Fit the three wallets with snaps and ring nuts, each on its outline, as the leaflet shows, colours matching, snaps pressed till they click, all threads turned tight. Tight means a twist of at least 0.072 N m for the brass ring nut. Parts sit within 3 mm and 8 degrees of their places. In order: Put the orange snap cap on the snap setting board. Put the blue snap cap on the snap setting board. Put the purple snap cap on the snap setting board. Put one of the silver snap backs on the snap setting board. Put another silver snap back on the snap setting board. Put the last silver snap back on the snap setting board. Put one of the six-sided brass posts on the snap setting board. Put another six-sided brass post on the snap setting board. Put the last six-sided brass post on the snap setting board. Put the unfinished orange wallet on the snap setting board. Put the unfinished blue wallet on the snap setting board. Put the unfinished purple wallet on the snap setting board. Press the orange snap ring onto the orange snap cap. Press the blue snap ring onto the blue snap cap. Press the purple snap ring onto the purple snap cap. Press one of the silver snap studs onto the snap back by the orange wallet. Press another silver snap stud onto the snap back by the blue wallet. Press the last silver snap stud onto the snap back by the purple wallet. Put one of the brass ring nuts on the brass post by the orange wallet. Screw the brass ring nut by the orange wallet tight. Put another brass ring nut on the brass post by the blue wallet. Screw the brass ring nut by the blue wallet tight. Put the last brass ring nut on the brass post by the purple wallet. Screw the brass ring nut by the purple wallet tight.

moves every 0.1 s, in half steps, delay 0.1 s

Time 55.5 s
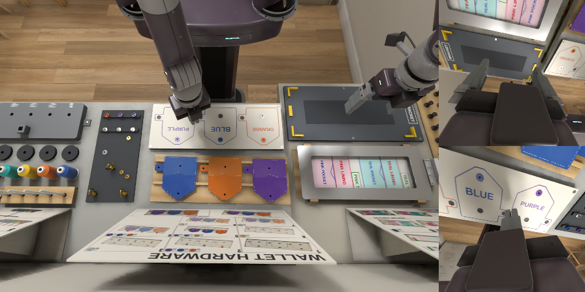C571 R488661325499600500409499459002e472542355 L595634319500600501400500501094e565532362

R590514528
R572528522
R541534514
R514530505
R500518502
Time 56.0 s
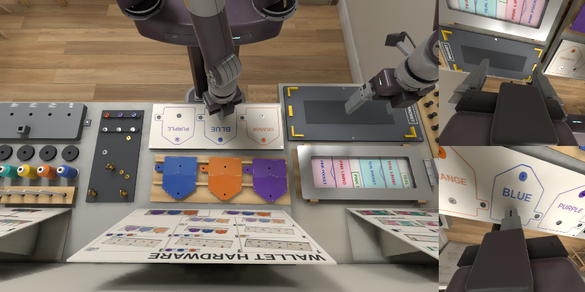C571 R504667329500600500409500459002e482549355 L595634319499600501400499501094e565532362

hold
hold
hold
hold
hold
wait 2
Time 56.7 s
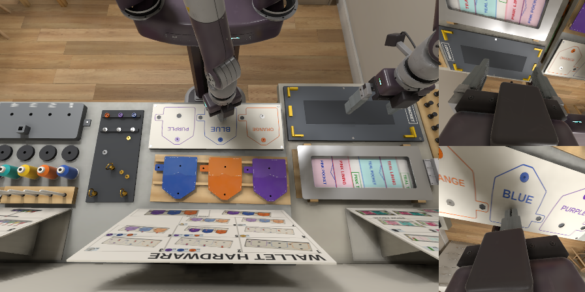C571 R504668329501600500409500459002e483549355 L595634319499600501400499501094e565532362

hold
R500504502498500500500
R500510504498498500500
R500510504
R498508502
R498508502
R498506502
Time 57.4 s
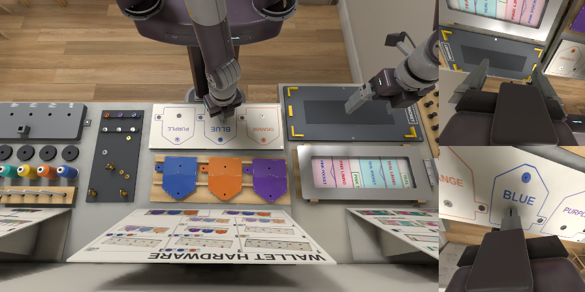C571 R504670330500600499409500458002e484551354 L595634319499600501400499501094e565532362

hold
hold
hold
R498502502500500500510
R498502502500500500507
hold
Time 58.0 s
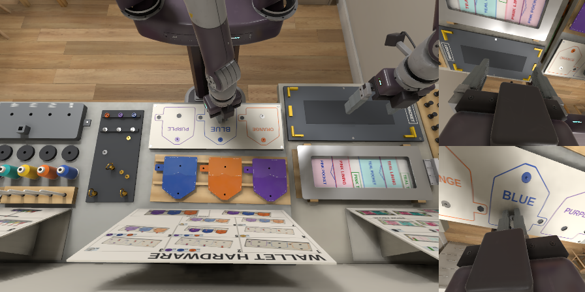C571 R504671330500600499409500458009e484551354 L595634319499600501400499501094e565532362

hold
R498490500
R498470500498500500500
R478456494
R445452485
R416462475
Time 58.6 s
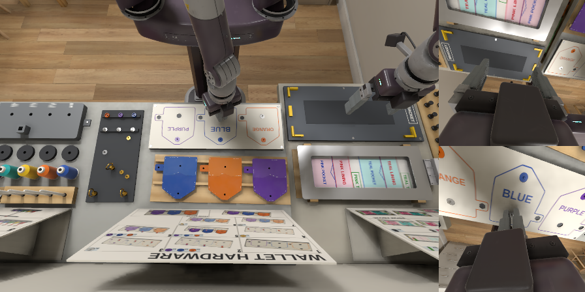C571 R499663328501600498409500458009e478545356 L595634319499600501400499501094e565532362

R400478469
R392492467
R390498466
R390498466
R388498466500500502500
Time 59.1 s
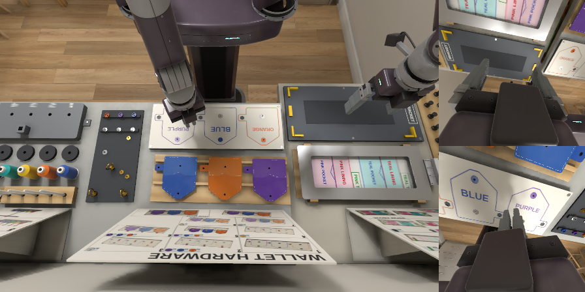C571 R474661319501600499409501458009e460542351 L595634318499600501400499501094e565532362

R388498466
R390500466
R388500466
R389498464
R390498466
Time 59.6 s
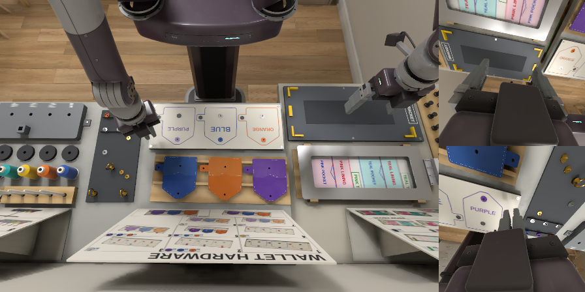C571 R441661309501600499409501458009e443544346 L595634319499600501400499501094e565532362

R390500466
R392500467
R400500469
R422504477
R455512488
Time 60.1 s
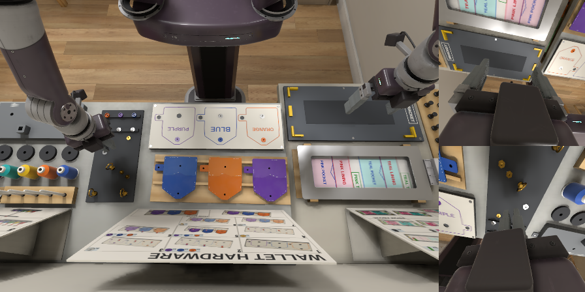C571 R417661301501600499409500458009e428550343 L595634319499600501400499501094e565532362

R482512494
R494506499
hold
hold
hold
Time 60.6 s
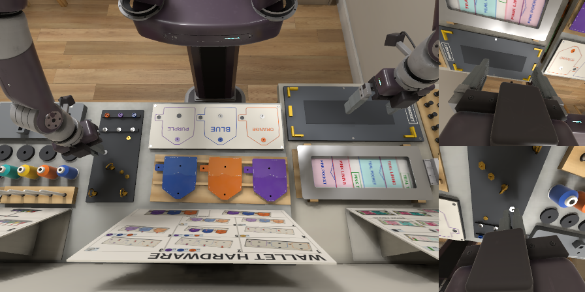C571 R413663300500600499409499458009e426551342 L595634319500600501400499501094e565532362

R500514500500502500500
R502530500502502500500
R500534502
R500530502
R500520502
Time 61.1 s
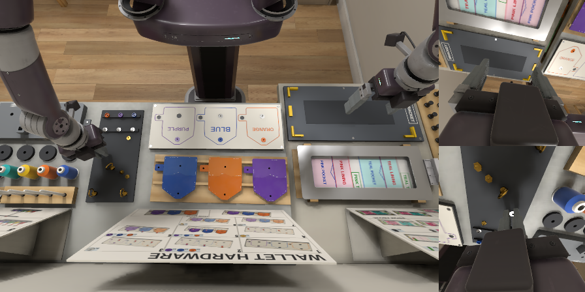C571 R413670299500600500409500459009e426556339 L595634318500600501400500501094e565532362

R500514502
R500508504
R500504504
hold
R500500502
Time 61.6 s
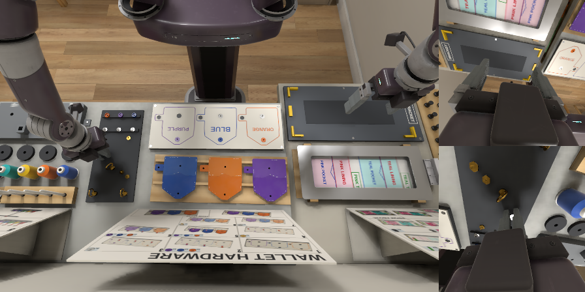C571 R413672299500600500409500459009e425558338 L595634319500600501400500501094e565532362

R500500502500500500491
hold
hold
hold
hold
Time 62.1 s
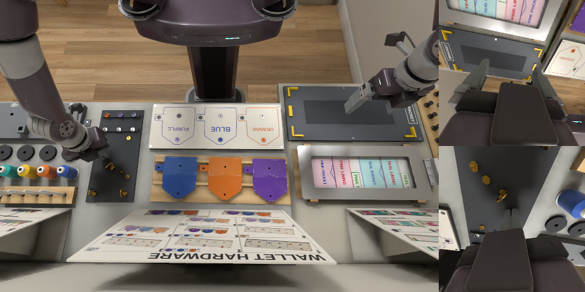C571 R413672300500600500409500459003e425558338 L595634319500600501400500501094e565532362

hold
R500482502
R506464505
R531452519
R557450533
R579462543
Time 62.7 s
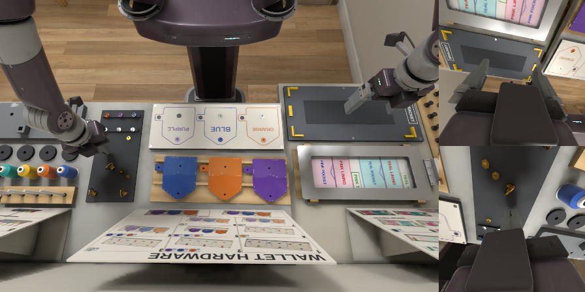C571 R420663303499600499409499459003e430550343 L595634319500600501400500501094e565532362

R590480550
R596492552e553470515 Le500502498
R596496552
R596500552
R596500554
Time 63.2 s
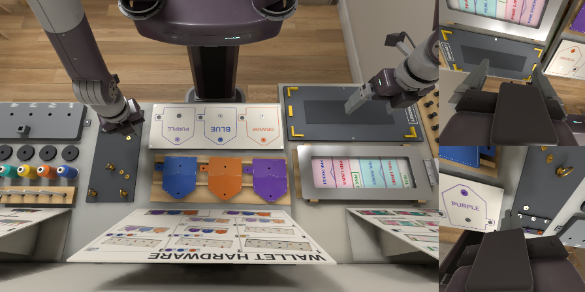C571 R447661318499600499409499459003e445542348 L595634319500600501400500501094e565532362

R596500554
R594502554
R584514549
R567528540
R538534523
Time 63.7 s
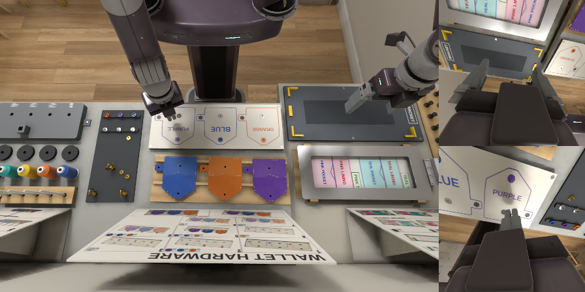C571 R469665330499600500409499459003e461542352 L595634319499600501400499501094e565532362

R513530509
R502518504
hold
hold
hold
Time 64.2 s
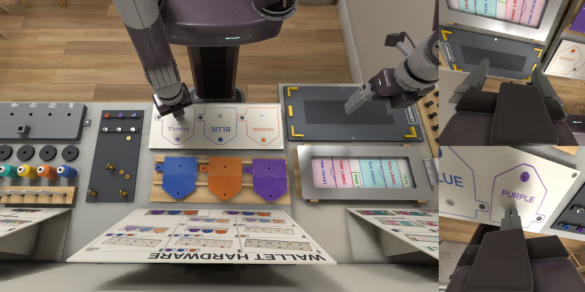C571 R470668330500600500409500459003e463545350 L595634319499600501400499501094e565532362

hold
hold
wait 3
R498504502498500500500
R498508502
R498510502
